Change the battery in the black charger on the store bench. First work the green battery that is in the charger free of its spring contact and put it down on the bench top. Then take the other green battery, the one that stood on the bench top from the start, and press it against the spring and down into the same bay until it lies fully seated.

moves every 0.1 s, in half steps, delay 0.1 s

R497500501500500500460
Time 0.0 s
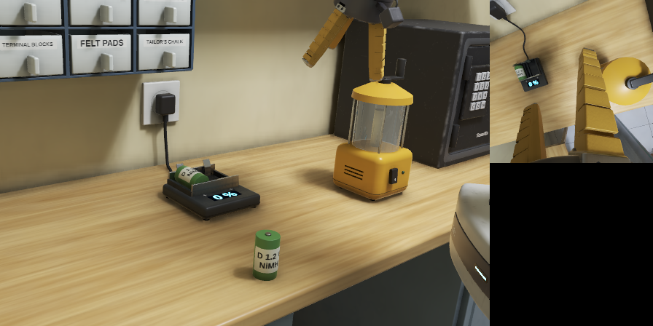C518 R538533484479594528581500559101e584442422

R489504495501490498460
R475510487503476495460
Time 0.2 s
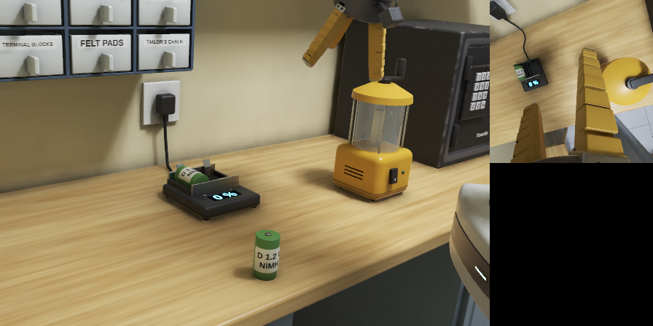C518 R538533484479594528580500560101e584442422

R452520474507454490460
R429528463512432486500
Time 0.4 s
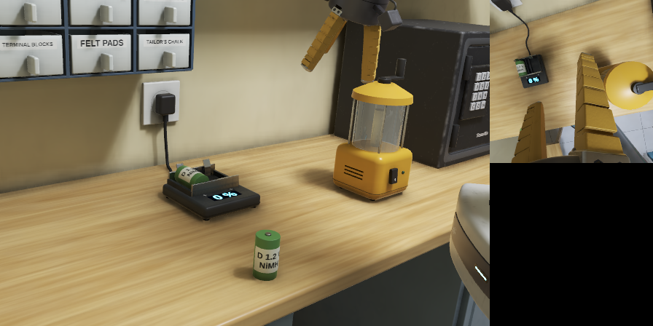C518 R535535483478594528573497568089e583442422

R414540455513418485500
R409550452516416484500
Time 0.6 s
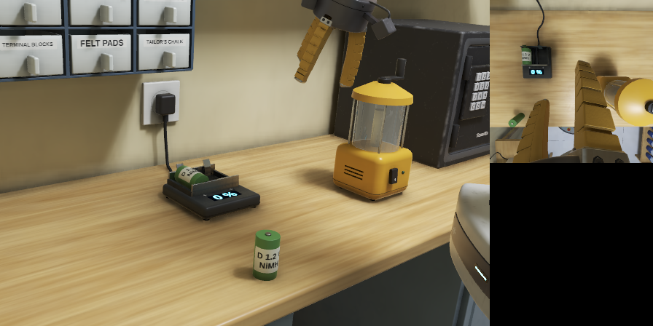C518 R527538479476594525551490585073e580443423

R411560453515420486500
R417564455514424487500
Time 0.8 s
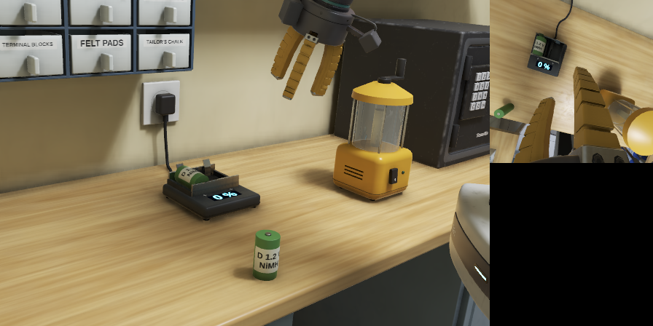C518 R518544474474594523522483596060e574445425

R420568457515428489500
R423570456514432490500
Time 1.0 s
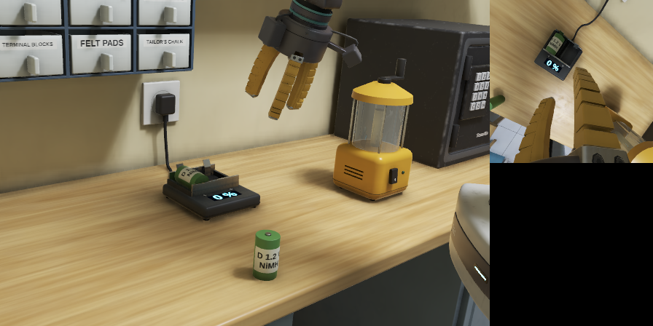C518 R507553469473594520488476596060e563450429

R425570458513436492500
R428566460515438493500
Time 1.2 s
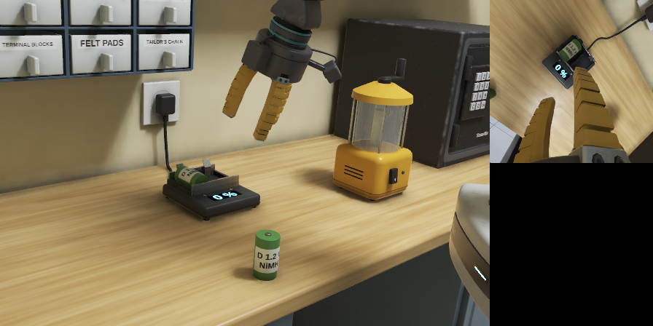C518 R500560465472594518464473589060e555454430

R441554466513448495500
R457540475508462496500
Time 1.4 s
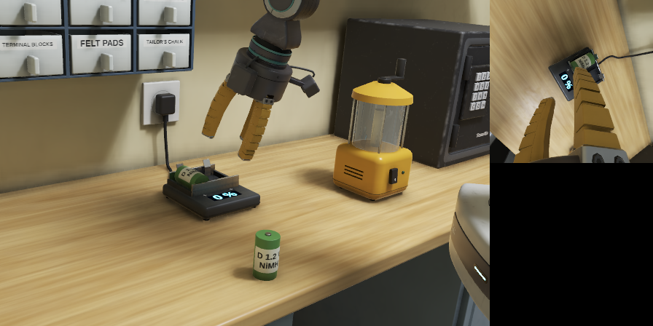C518 R494565462471594517450470581060e552457431

R474522485504480498500
R490508493502492501500
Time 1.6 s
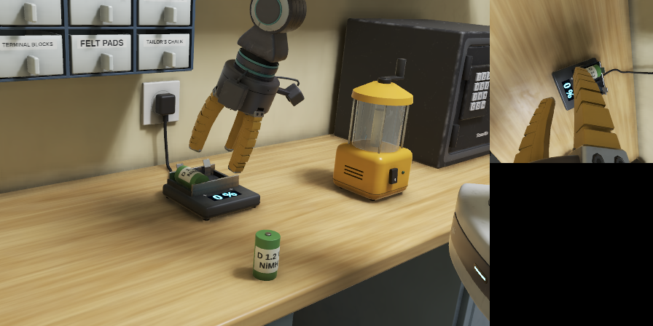C518 R491569460471594515440469574060e547460431

hold
hold
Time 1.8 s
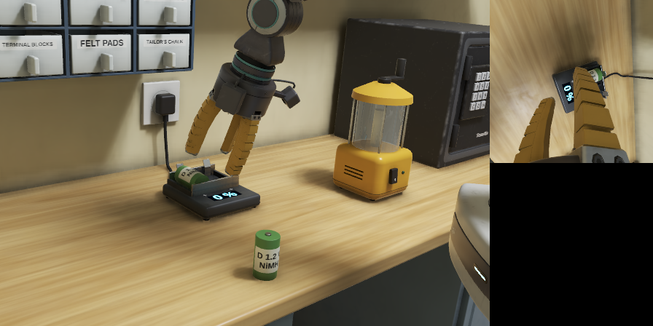C518 R490570459470594516439468573060e546461431

R497502501498500499500
R489512512496502495500
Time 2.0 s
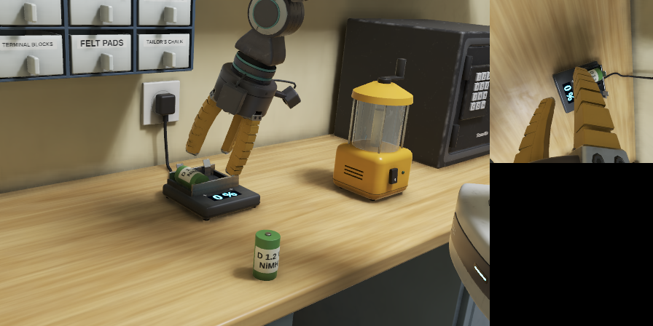C518 R490570459470594516439468573060e546461431

R480524522496502492500
R474536531494504488500
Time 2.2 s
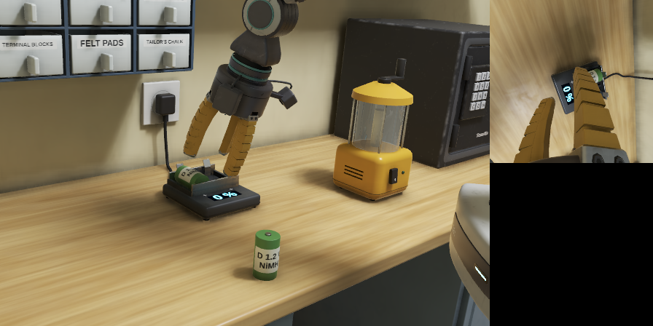C518 R489571461472595515439471574060e545462431

R474540531494504488500
R480540525494502491500
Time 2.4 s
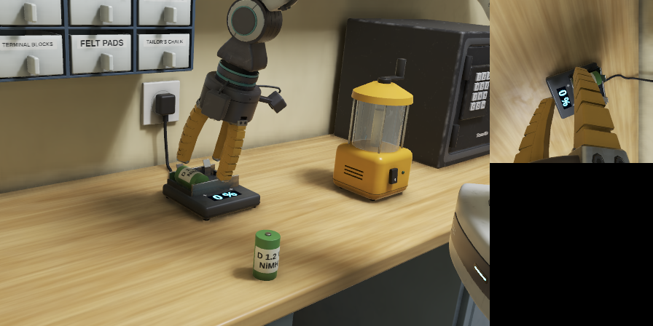C518 R486575464477596512439476575060e541467434

R486536517497502493500
R494532508
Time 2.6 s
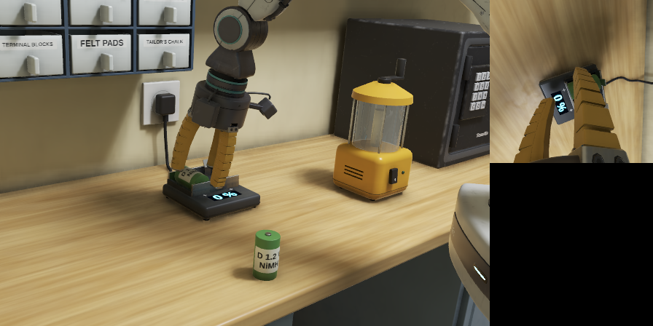C518 R484579466480597511438479576060e538472437

R498528503500500500460
R499520502502500501460
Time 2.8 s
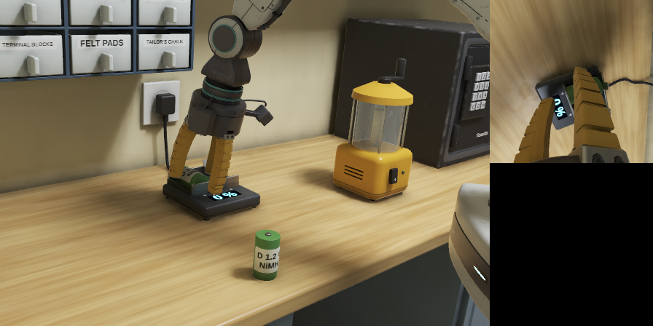C518 R483583467481598511438480576060e536475438

R499510502500500500460
R502502501500500500500
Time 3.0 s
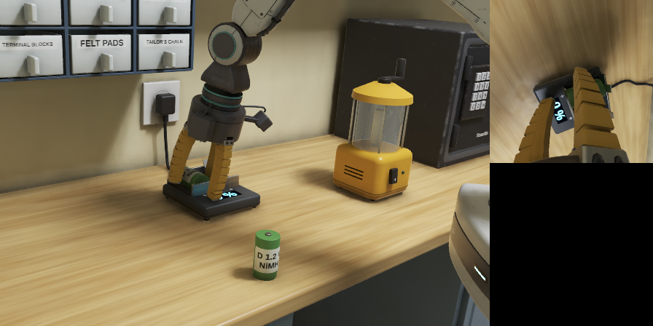C518 R483585467481598511438479576060e535477439

hold
R501500498500500500460
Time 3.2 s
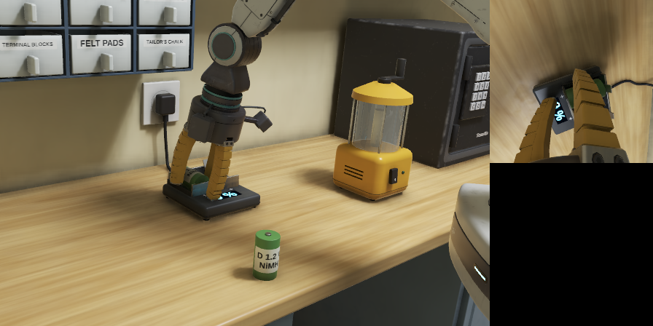C518 R483585467481598511438479576051e535477439

R498500499500500500460
R501500498500500500460
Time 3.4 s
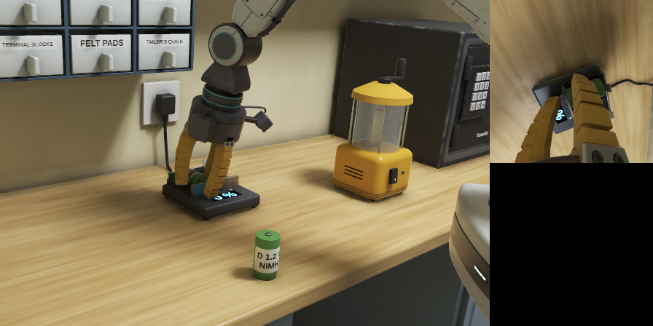C518 R483585467481598511438479576039e535477439

hold
hold
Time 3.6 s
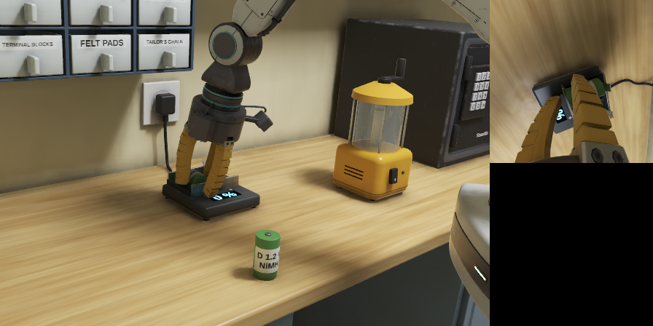C518 R483584467480597511439479576035e535476439

R500504500
hold
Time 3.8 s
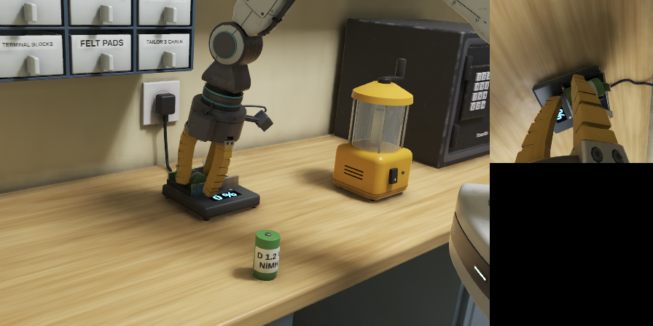C518 R483584467480597511439479576035e535476439

hold
hold
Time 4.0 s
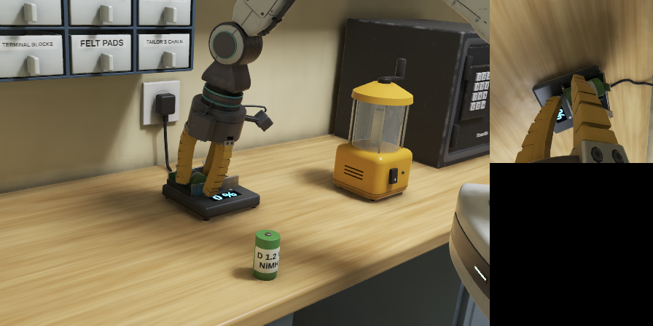C518 R483584467480597511439479576034e535477439

R499500502
R498494503
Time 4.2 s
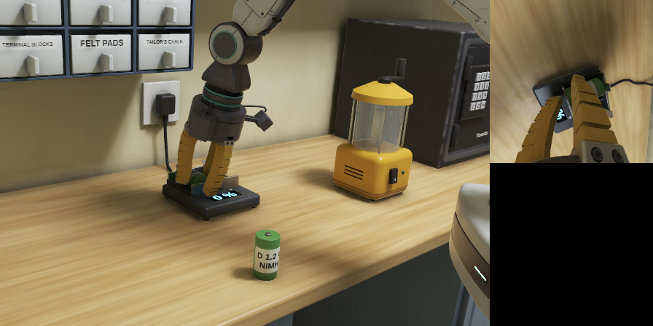C518 R483584467481598511439479576034e535477439

R498486503
R499480502
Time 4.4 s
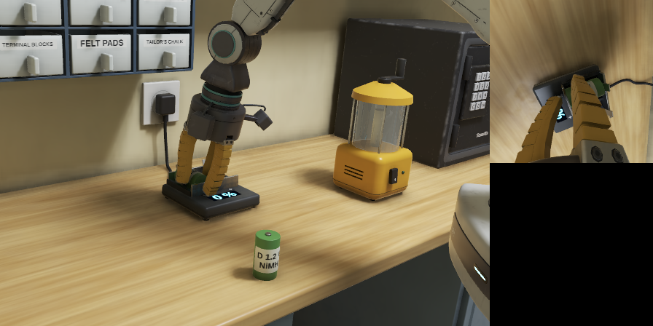C518 R483583468481598511438480576034e535476439

R499474502
R501472498
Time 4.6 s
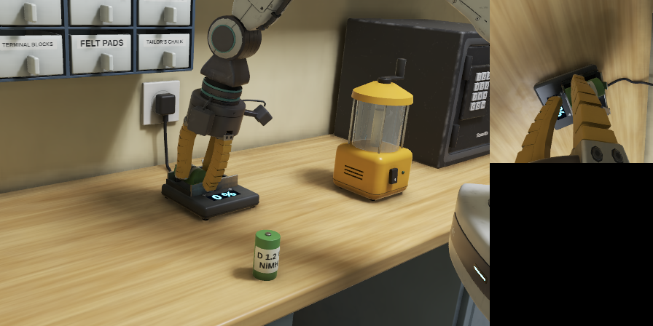C518 R483582468481598511438479576034e535476438

R505470489501498503500
R510470478502496504500
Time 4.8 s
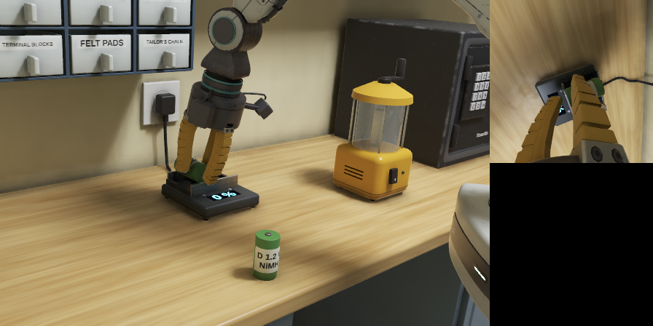C518 R483579467480597511438479576034e536474438

R513472470503496507500
R513476470503496507500
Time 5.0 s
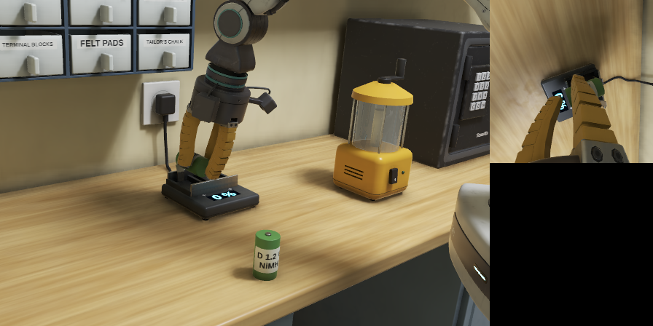C518 R484575465478597512438477575034e538470436

R509486480
hold
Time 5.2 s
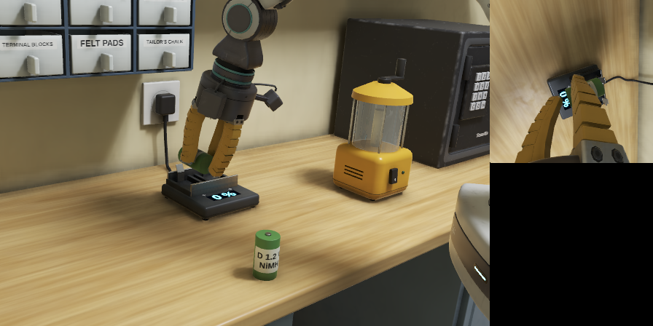C518 R485573462476596512437475574034e540467434

R498500499500500500500
hold
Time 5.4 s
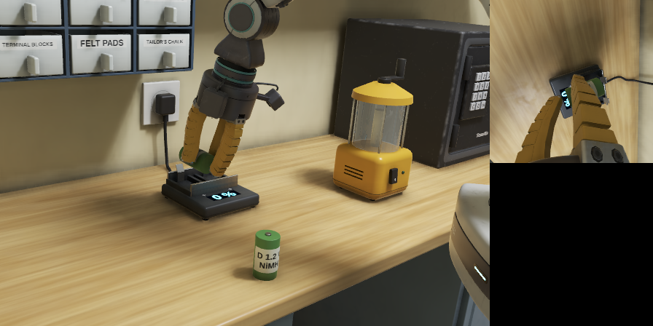C518 R485573461476596512437475574034e541466433

hold
hold
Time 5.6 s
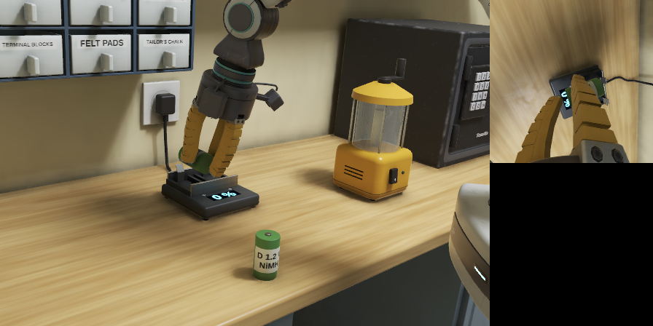C518 R485573461476596512437475574034e541466433

hold
hold
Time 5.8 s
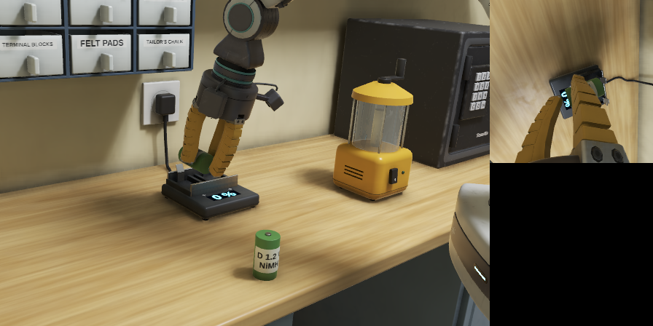C518 R485573461476596512437475574034e541466433

hold
hold
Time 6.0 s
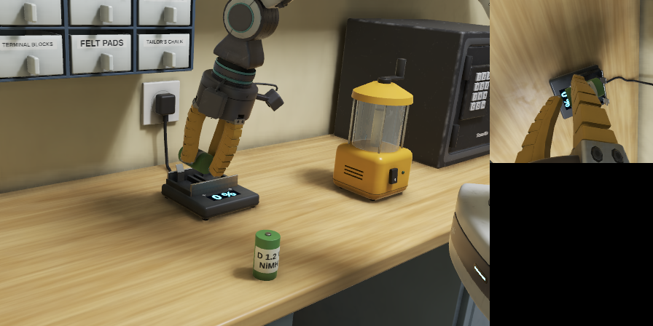C518 R485573461476596512437475574034e541466433

hold
hold
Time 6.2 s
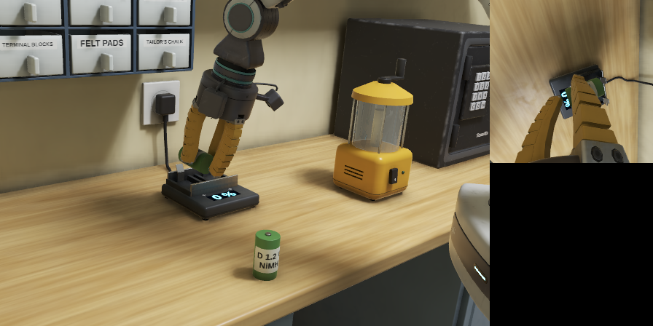C518 R485573461476596512437475574034e541466433

hold
hold
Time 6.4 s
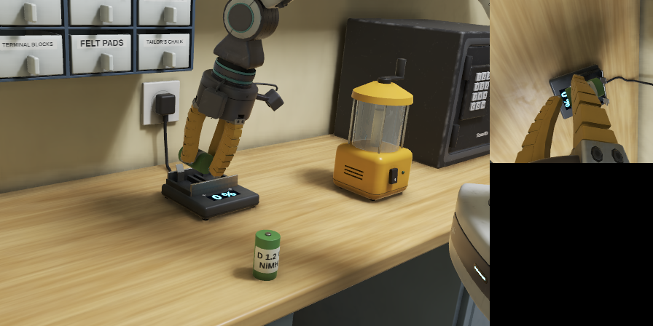C518 R485573461476596512437475574034e541466433

R515500481498508503500
R530502457494518505500
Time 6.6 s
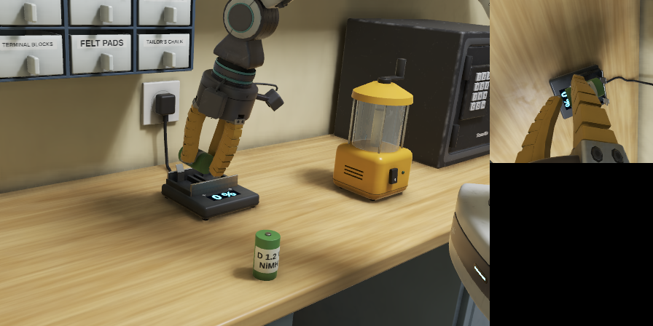C518 R486573461476596512438475574034e541466433

R548502431490530508500
R559504415487536508500
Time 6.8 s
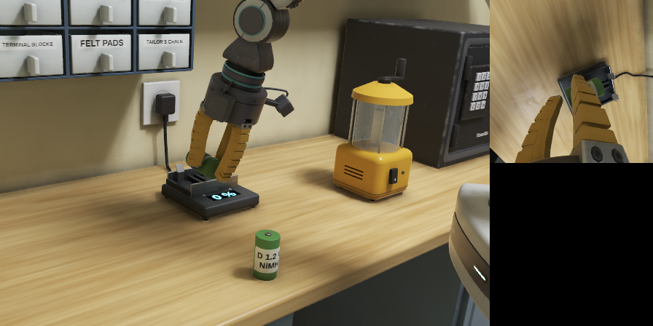C518 R489573455474596512445475580034e542464431

R564514408486536510500
R557528415487532508500
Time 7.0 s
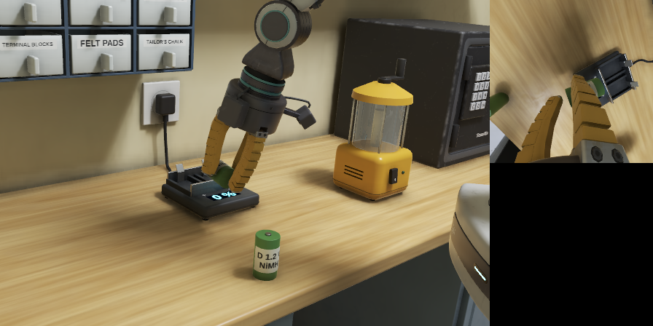C518 R496574446473595511457477588034e545460427

R538550441489522505500
R519564469494510501500
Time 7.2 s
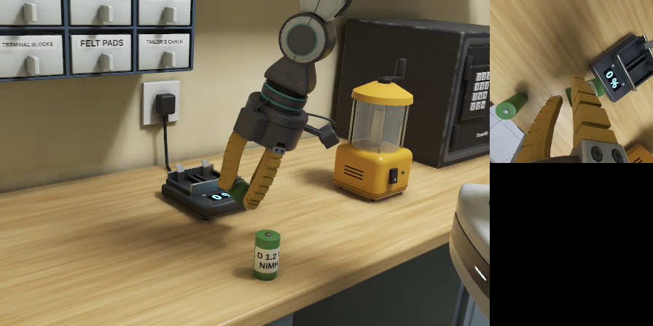C518 R502578438471595510468480593034e545459423

R505558486497504501500
R501540496
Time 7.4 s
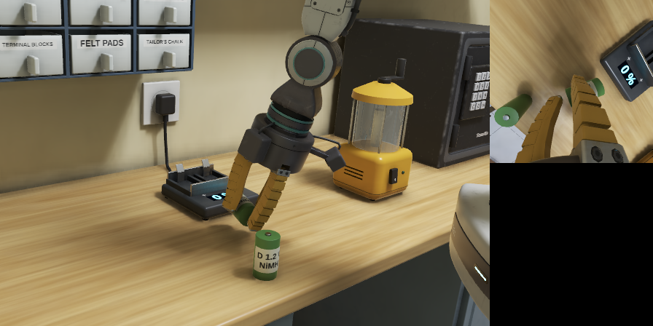C518 R503585435471595510471482594034e541462423

R500526500
R502518501
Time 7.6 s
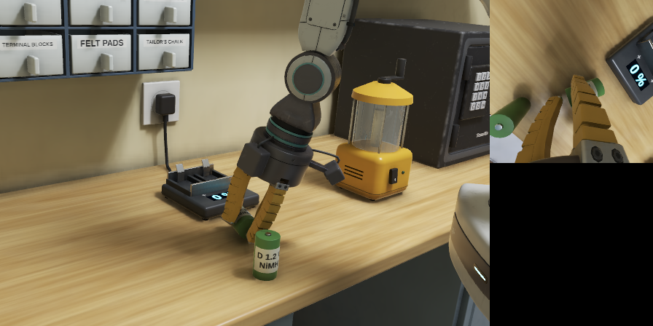C518 R503589435471595510471482594034e537466424

R502510501
hold
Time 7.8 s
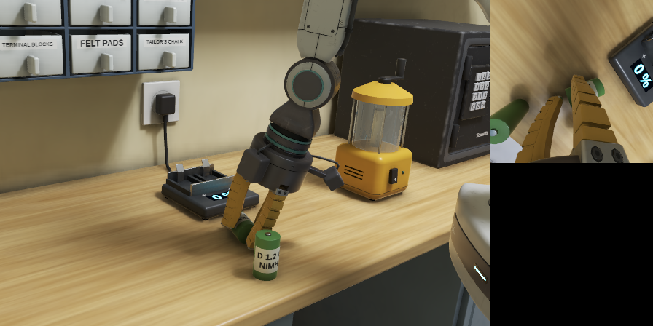C518 R503590435470595510471481594034e536468424

hold
hold
